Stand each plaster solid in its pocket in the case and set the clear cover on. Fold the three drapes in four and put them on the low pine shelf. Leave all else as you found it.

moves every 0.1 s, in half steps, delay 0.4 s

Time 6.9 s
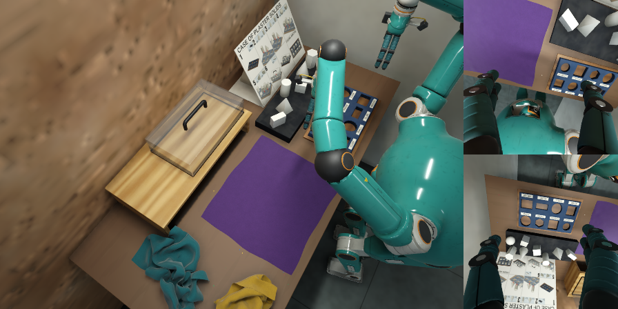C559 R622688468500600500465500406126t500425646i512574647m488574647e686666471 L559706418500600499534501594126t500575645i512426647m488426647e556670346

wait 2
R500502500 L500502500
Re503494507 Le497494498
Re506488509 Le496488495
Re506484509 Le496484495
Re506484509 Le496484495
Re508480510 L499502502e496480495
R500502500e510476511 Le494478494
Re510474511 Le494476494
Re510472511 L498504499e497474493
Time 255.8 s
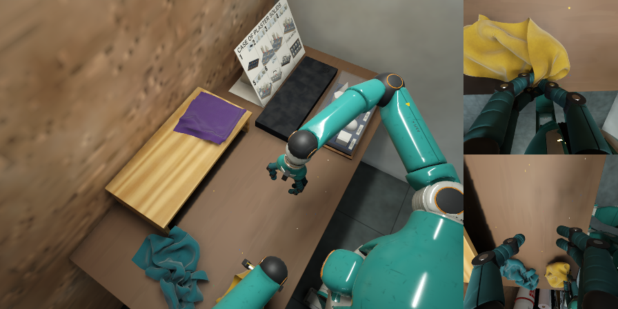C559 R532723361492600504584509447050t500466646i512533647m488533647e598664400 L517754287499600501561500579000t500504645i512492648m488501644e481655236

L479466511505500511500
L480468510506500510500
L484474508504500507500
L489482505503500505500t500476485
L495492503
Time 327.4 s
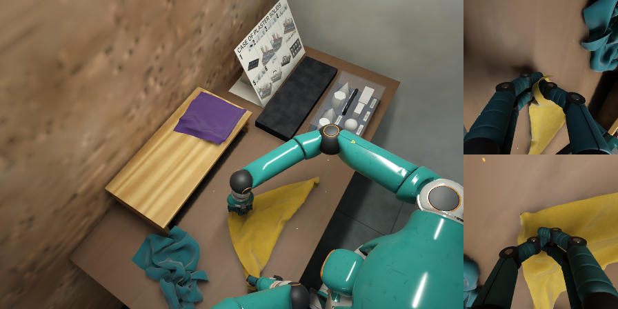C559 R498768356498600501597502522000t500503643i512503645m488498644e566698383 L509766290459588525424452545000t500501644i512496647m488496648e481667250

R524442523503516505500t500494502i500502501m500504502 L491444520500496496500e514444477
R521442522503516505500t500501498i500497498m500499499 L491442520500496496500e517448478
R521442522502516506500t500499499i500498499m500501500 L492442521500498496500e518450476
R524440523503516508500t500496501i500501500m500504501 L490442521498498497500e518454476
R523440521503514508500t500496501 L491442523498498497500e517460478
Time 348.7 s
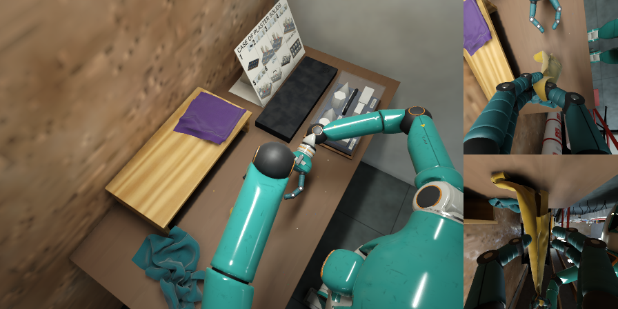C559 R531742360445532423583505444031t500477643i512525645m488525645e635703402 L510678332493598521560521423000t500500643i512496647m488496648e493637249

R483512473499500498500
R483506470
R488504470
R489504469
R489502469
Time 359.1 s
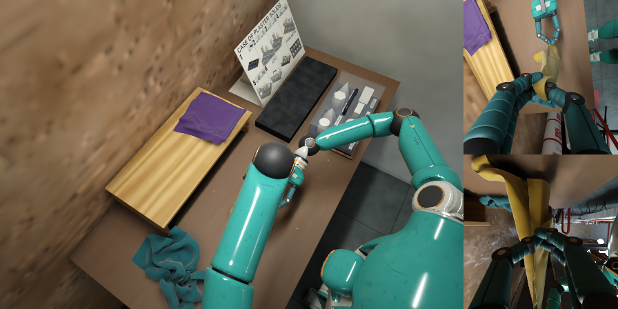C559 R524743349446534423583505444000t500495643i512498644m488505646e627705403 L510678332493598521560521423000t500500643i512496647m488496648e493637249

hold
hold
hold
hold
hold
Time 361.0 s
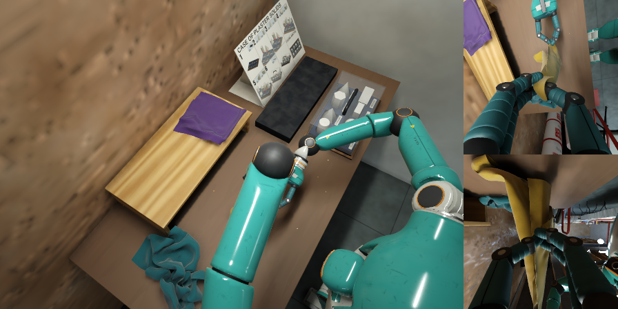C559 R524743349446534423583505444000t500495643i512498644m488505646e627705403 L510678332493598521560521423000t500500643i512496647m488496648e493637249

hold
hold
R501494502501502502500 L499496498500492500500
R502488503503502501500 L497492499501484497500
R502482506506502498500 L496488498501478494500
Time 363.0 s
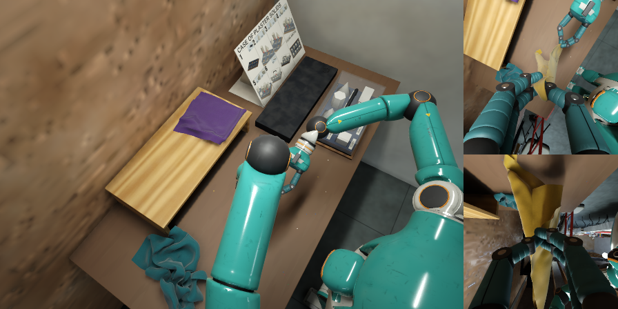C559 R526726356445548432581511442000t500495643i512498644m488506647e631687405 L506667329493598521599510488000t500500643i512495647m488498647e496630245

R505476511510502496500 L495494496503468493500
R503476512512502497500 L496496498504468495500
R504476514512502497500 L496496498504468495500
R504476514510502496500 L497496495504468495500e507488488
R504474514510504496500 L497498495504466495500
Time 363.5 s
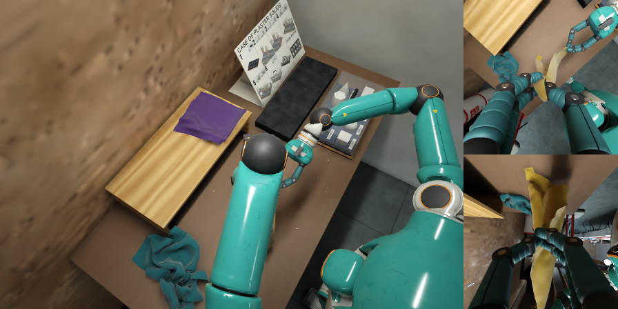C559 R527720359445553436580513442000t500496643i512498644m488506647e633680405 L504664327493597521598503520000t500499643i512494647m488498647e497628244

R506476513512504497500 L496498498504466495500
R506476513512502497500 L496496498504468495500
R504476514510502496500 L495498496506468494500
R504476517511502498500 L495500496506468494500
R505476516512502497500 L495498496504466495500
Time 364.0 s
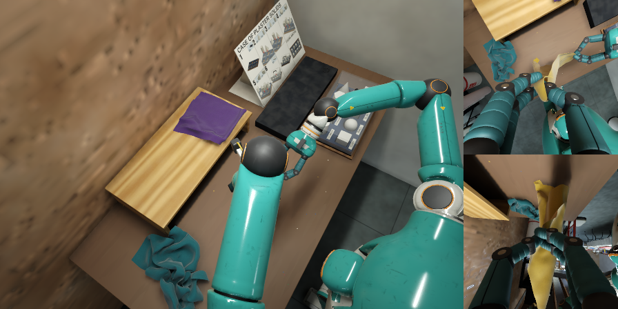C559 R528713363445562444579516441000t500496643i512498644m488506647e634674404 L503663326490597522587498550000t500499643i512494647m488498647e499626241

R504476514512502497500 L495498496504466495500
R504476514512502497500 L495498496504468495500
R504478514511504495500 L495500496504468495500
R504476514511504495500 L495500496504468495500e509488492
R506476513512502497500 L496500498506468494500
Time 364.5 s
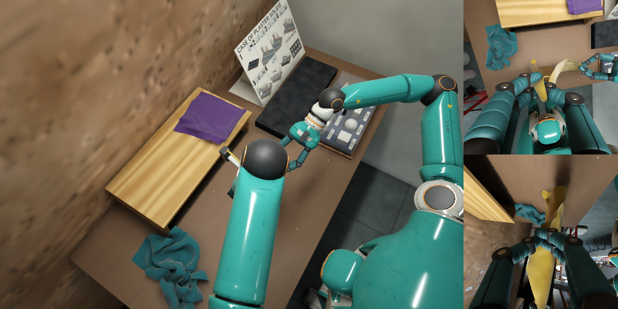C559 R530706367446569452578521441000t500496642i512498644m488506647e635669403 L502663325488597523567491574000t500499643i512494647m488499647e500624240

R506474513511502498500 L498500497506466494500
R503474512511502498500 L496502498504466495500
R502474511512502497500 L495502496504468495500
R501476509514504496500 L495502496507468496500
R500476507514504496500 L495502496510468496500
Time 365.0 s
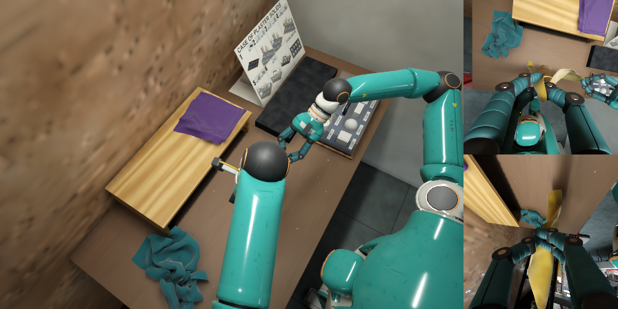C559 R531700372447576462577525442000t500496642i512498644m488506647e635665402 L500663325485596523541484590000t500499643i512494647m488499647e501622238

R502474506514502496500 L497504495510468496500
R502474506514502496500 L495504496510468496500
R500474507514504496500 L496504498508468497500
R499474506514504496500 L496504498508468497500
R500474504515504498500 L498506497510468496500e511488488
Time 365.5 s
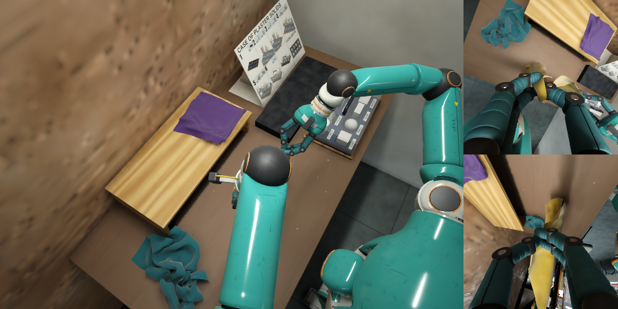C559 R532694374449581472577528442000t500496642i512498644m488506647e634662402 L499663324482595524513478597000t500499643i512494647m488499647e502620236

R500474504515504498500 L497506495511468498500
R499472503514502496500 L497506495511468498500
R498472504514504496500 L496506498510468496500
R498474504514504496500 L494506499510468496500
R499474503514504496500 L496508498508468497500
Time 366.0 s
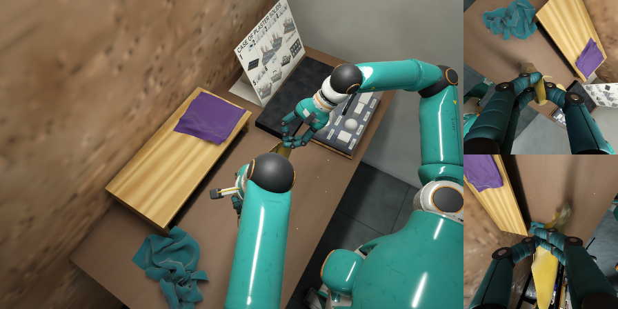C559 R532686376451586486576534444000t500496642i512498644m488506647e630659402 L498665323477594526480469593000t500499643i512494647m488499647e504618233

R500472504515504498500e482482495 L498506497508468497500
R498472504515502498500e482482495 L498506497511468498500
R498472504515502498500e480482494 L498506497511468498500
R498476504514504496500e477482493 L496508498510468496500
R499474506514504496500 L496508498510468496500
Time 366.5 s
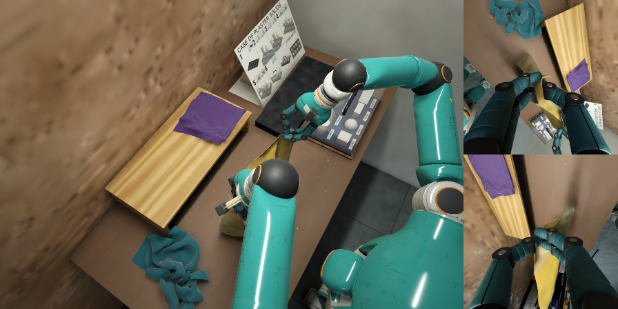C559 R532678378454589499575538447000t500496642i512498644m488506647e624656401 L497667322471592526452463580000t500499643i512494647m488499647e506616232

R500472504514504496500 L496506498509468499500
R499478503512504497500 L496506498506474498500
R498484501509502499500 L499504498506482498500
R500492500
L500500500500496500500
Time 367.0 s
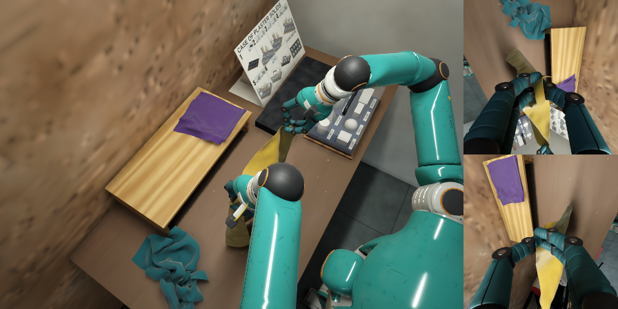C559 R532670379458590512575543450000t500496642i512498644m488506647e618651400 L496669321465590525430457557000t500499643i512494647m488499647e508614231

hold
L500500500500500500500
hold
hold
hold
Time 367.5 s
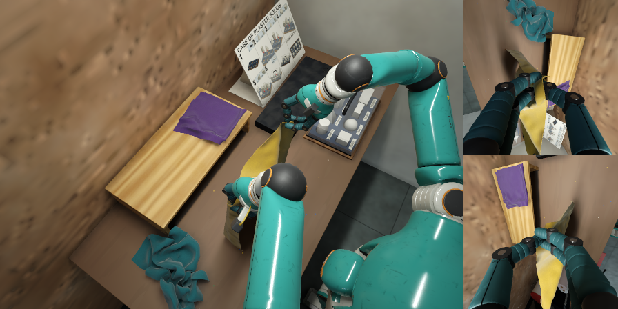C559 R532667380459589518575545451000t500496642i512498644m488506647e616649399 L495669321463590523424456547000t500499643i512494647m488499647e510613232

hold
hold
hold
hold
hold
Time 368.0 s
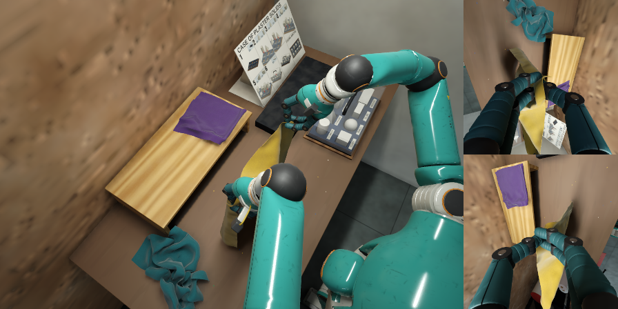C559 R532667380458589518575545451000t500496642i512498644m488506647e616649399 L495669320463590524424456548000t500499643i512494647m488499647e510613232

hold
hold
hold
hold
hold
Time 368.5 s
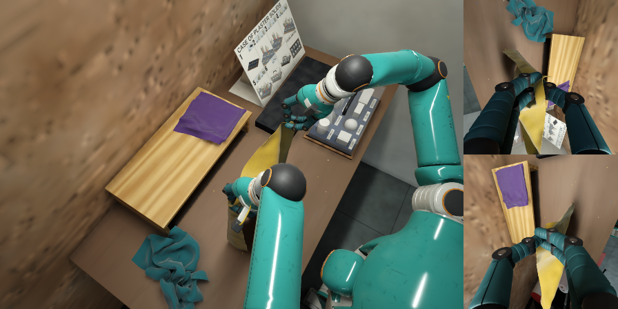C559 R532667380458589518575545451000t500496642i512498644m488506647e616649399 L495669320463590524424456548000t500499643i512494647m488499647e510613232

hold
hold
hold
hold
hold
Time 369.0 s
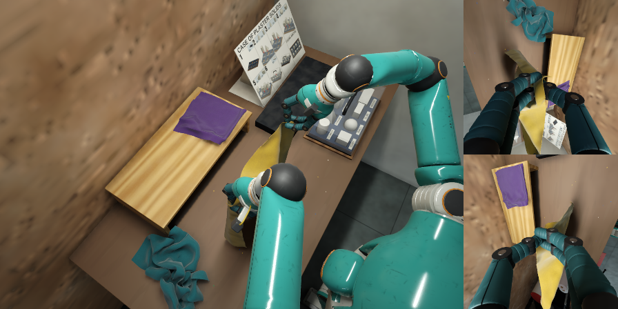C559 R532667380458589518575545451000t500496642i512498644m488506647e616649399 L495669320463590524424456548000t500499643i512494647m488499647e510613232

hold
hold
hold
hold
hold
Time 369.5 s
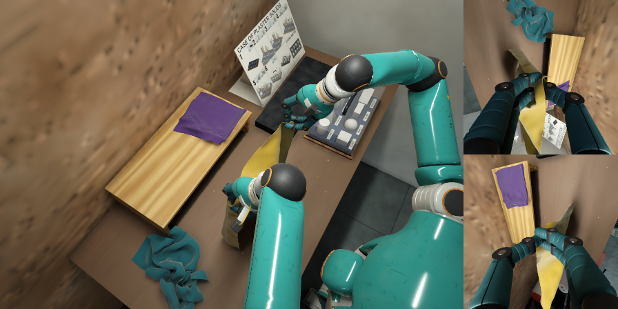C559 R532667380458589518575545451000t500496642i512498644m488506647e616649399 L495669320463590524424456548000t500499643i512494647m488499647e510613232

hold
hold
hold
hold
hold
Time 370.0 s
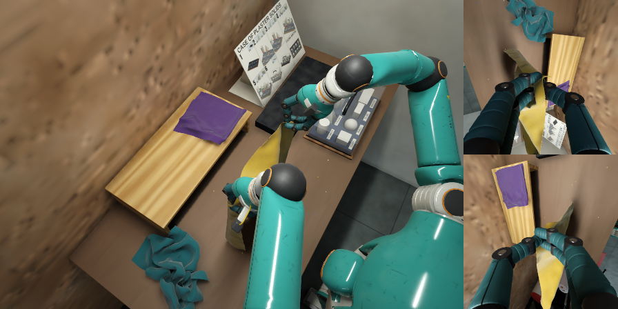C559 R532667380458589518575545451000t500496642i512498644m488506647e616649399 L495669320463590524424456548000t500499643i512494647m488499647e510613232

hold
hold
hold
hold
hold
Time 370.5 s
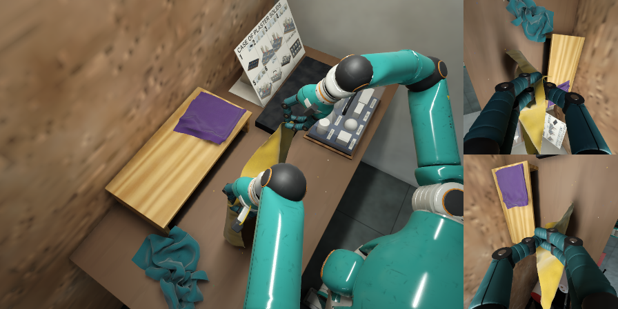C559 R532667380458589518575545451000t500496642i512498644m488506647e616649399 L495669320463590524424456548000t500499643i512494647m488499647e510613232

hold
hold
hold
hold
hold
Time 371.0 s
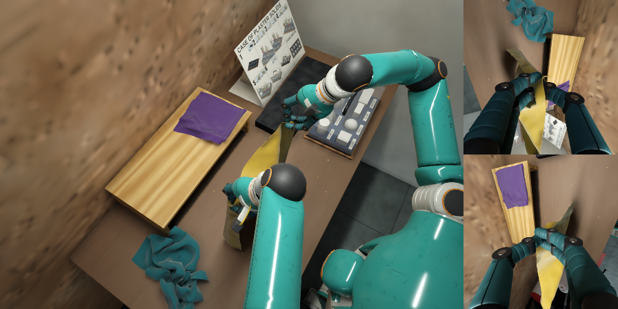C559 R532667380458589518575545451000t500496642i512498644m488506647e616649399 L495669320463590524424456548000t500499643i512494647m488499647e510613232

hold
hold
hold
hold
hold
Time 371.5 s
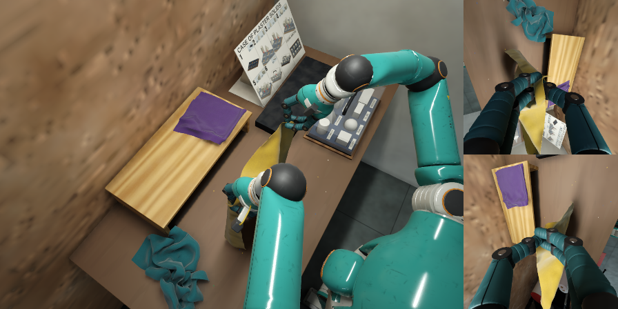C559 R532667380458589518575545451000t500496642i512498644m488506647e616649399 L495669320463590524424456548000t500499643i512494647m488499647e510613232

hold
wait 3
R493496507 L494498506
R485492514503500501500 L486496511501500502500
R478486521504502502500 L477496520503500505500
R473482524505502504500 L470496524504500507500
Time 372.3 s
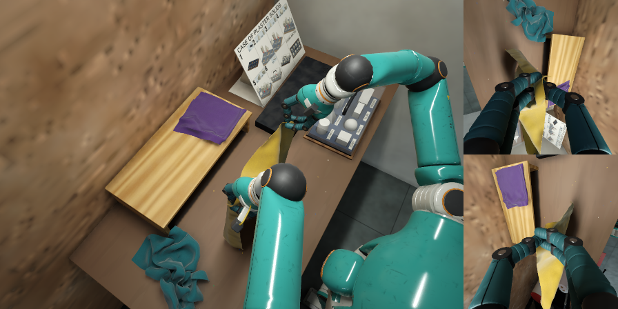C559 R532667380458589518575545451000t500496642i512498644m488506647e616649399 L495669320463590524424456548000t500499643i512494647m488499647e510613232

R471480528506500506500 L468494525504500507500
R469480529506500506500 L470494527503500505500
R469482529506502506500 L470496527503500505500
R469484529508502505500 L467498526504500507500
R468488528508500505500 L467498526505500508500e505500518
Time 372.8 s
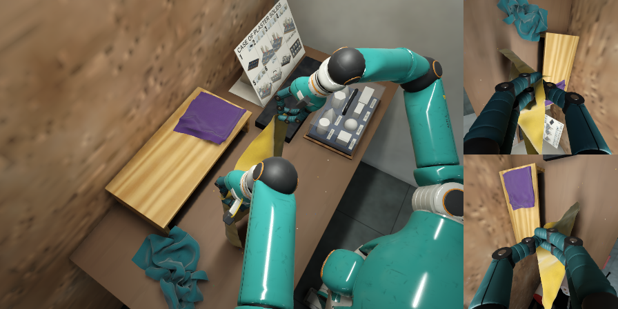C559 R526664385457588520574547452000t500496642i512498644m488506647e612648398 L490668325460588525426453547000t500499643i512494647m488499647e509614234

R468490528506500506500 L468498528505498508500e504502517
R467494530505502508500 L466498529505498508500e497508518
R464498530507502507500 L464504530504500507500e493512523
R464498530507500507500 L463504528504500507500
R465496527507500507500 L465504527505500508500
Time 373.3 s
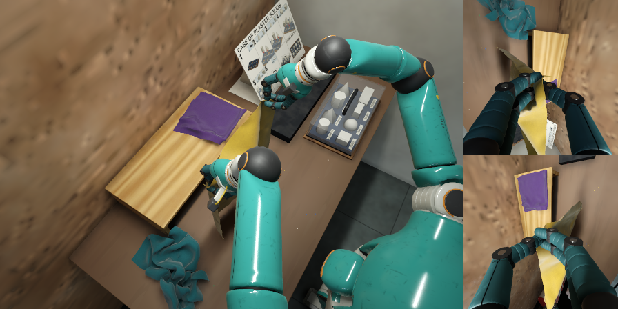C559 R519660392454585525572553454000t500496642i512498644m488506647e607648397 L481667332456585528428447546000t500499643i512494647m488498647e508616240

R466500529507500507500 L465506527505500508500
R466500529505500508500 L465504527505500508500
R466500529505502508500 L463504528505500508500
R466500529506502506500 L465504527505500508500
R472500523506500506500 L471504521504500507500
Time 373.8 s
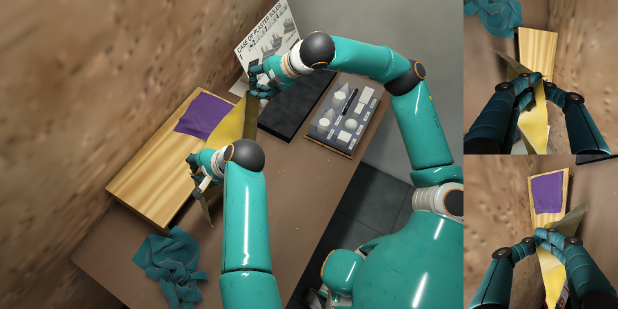C559 R508659401448580531568560457000t500496642i512498644m488506647e602649397 L471668340449580532433440543000t500499643i512494647m488498647e507619246

R481500515 L481502515505498504500
R491500508502500503500 L491500508
L499500503501500502500
hold
hold
